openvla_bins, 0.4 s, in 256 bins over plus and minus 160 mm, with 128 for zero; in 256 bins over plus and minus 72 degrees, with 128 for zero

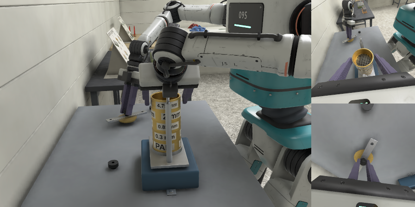R -119 32 1184, -20 98 8, 73 20 -65, 23. L 27 -12 776, -1 35 94, 100 -5 3, 89. Base. Camera 473, -4 -94 -34

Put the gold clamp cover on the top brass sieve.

119 82 83 128 122 126 1 128 130 100 128 128 128 177 128 128 128
